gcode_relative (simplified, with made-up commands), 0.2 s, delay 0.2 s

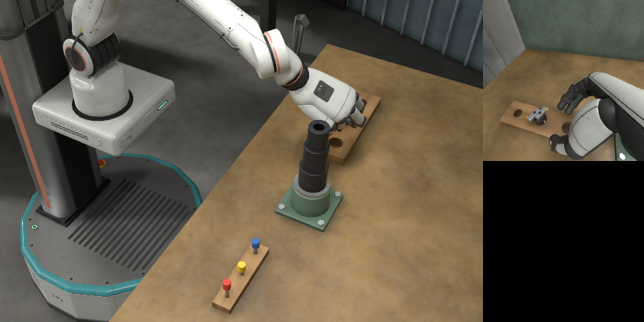R 703 102 122, -13 56 -82, 99 1 -15, 57, tips 21 27 176, 34 105 178, 9 105 178, -14 57 94, -30 56 85. Base. Camera 1048 -981 1043, -34 62 -70, 88 48 0

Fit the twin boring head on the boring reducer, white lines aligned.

G91 G1 X9.3 Y5.0 Z-9.7 A2.0 B-2.8 C3.3 S56.7
